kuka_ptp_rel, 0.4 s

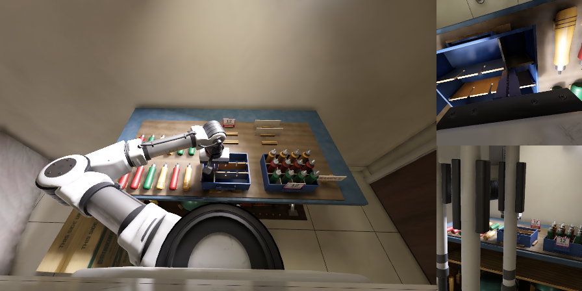R joints -71 88 100 136 -82 -84 -64, 571 21 866, 0 0 -100, 1 100 0, 2. Torso joints 667. Base. Camera 245 1 1451, 61 1 -79, 2 -100 0

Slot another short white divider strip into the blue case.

PTP_REL {A1 -0.05, A2 0.15, A3 -0.45, A4 0.09, A5 -0.41, A6 -0.21, A7 0.01}
GRIP(16.0)
